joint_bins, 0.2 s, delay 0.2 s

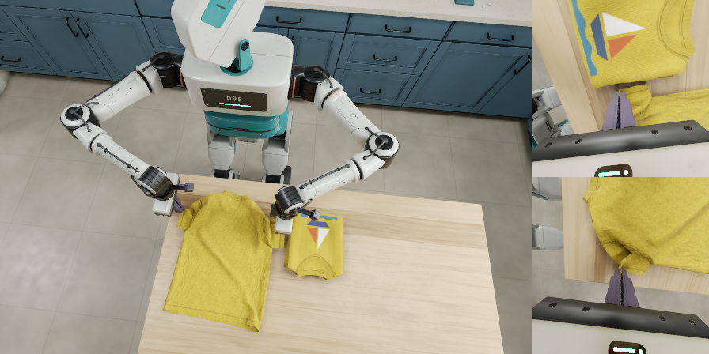R joints 95 43 -95 107 95 -87 -26, 439 -173 33, -1 3 -100, 100 -2 -1, 4. L joints 97 44 -96 103 96 -87 147, 459 188 39, -1 -3 -100, 100 -3 0, 3. Torso joints 315. Base. Camera 771 170 1155, -40 -5 -92, -11 99 0

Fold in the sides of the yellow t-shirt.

129 135 130 130 130 129 124 2 129 132 131 129 132 127 125 2 128 128 128 128
